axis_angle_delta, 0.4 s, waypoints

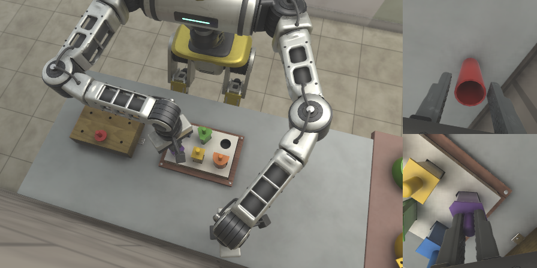R 389 -2 103, 1 0 -100, 75 -66 1, 12. L 592 202 77, 0 0 -100, 96 29 -1, 45. Base. Camera 635 169 895, -35 -12 -93, -25 97 -3

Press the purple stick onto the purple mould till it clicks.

right position: 0.0 -0.1 0.0; rotation: 0.33 0.13 -0.94 0.6; gripper: 0.7
left position: 0.1 0.0 -0.3; rotation: -0.07 0.30 -0.95 0.5
base: 0.0 0.0 0.0
